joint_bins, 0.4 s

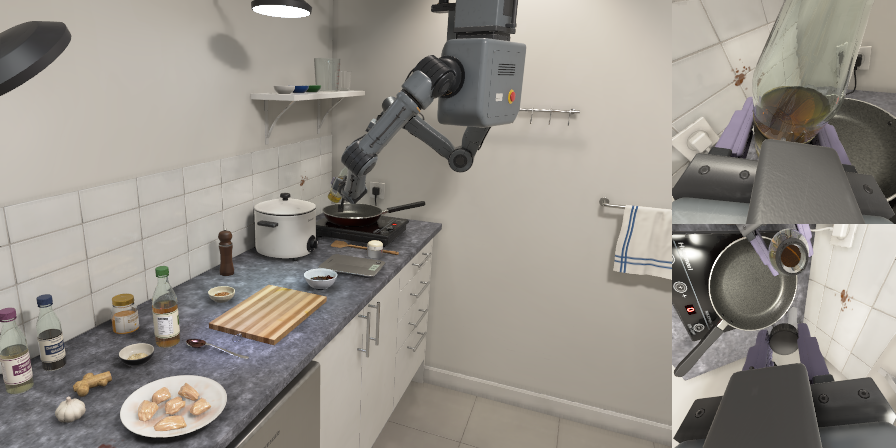R joints 15 -4 -22 115 -40 -104 -55, 503 -48 405, 53 2 -85, 77 42 49, 32. L joints 33 29 -80 74 26 9 26, 589 26 253, 75 -66 -8, -63 -66 -40, 60. Torso joints 771. Base. Camera -827 1715 708, 62 -73 -28, -76 -65 1

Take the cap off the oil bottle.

129 133 122 130 148 129 176 0 102 169 130 174 143 105 141 137 128 128 128 128
